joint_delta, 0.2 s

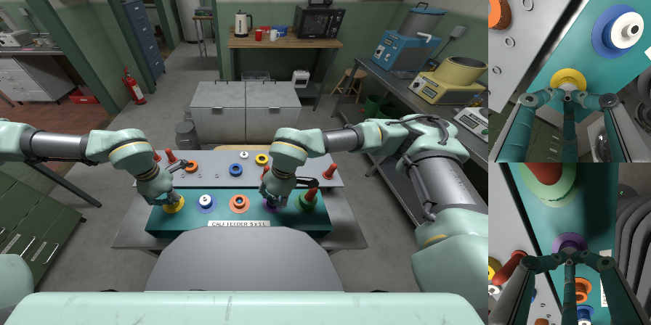R joints 84 31 -93 130 -133 108 105, 351 -99 134, 1 0 -100, -76 65 -1, 7, tips 0 -12 145, 9 6 145, -10 6 145. L joints 103 56 -117 136 -123 87 -57, 347 247 133, 2 0 -100, -35 -94 0, 7, tips 0 10 144, 13 -9 144, -7 -5 144. Torso joints 370. Base. Head 0 50. Camera 94 0 621, 64 0 -76, 0 -100 0

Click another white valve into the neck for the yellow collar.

R495500499494505497495493t500515492i480489487m519489488 L498497497494506501495493t500488494i481513490m516510489 T498 B500500500
